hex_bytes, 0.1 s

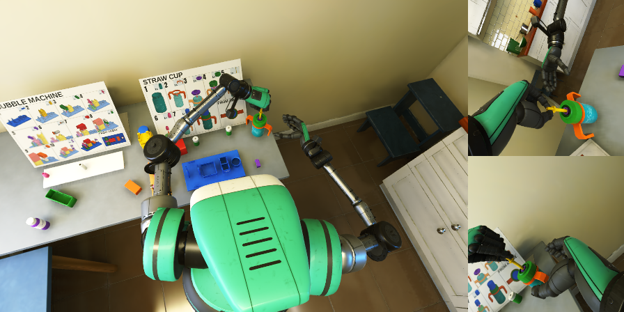R 206 926 596, -89 24 40, 41 1 91, 81, tips 15 -1 124, 21 95 125, 4 95 125, -13 95 122, -27 93 108. L 114 869 642, 15 94 32, -97 8 24, 0, tips 16 -39 124, 16 -57 125, 7 -44 65, -10 -43 57, -22 -41 52. Base. Camera 1849, 0 90 44, 100 0 0

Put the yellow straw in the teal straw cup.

800800800800800800263800800800800800800800800800800800800800800800836812879800800800FF0800800800800800800800800800800800800800800800800800800
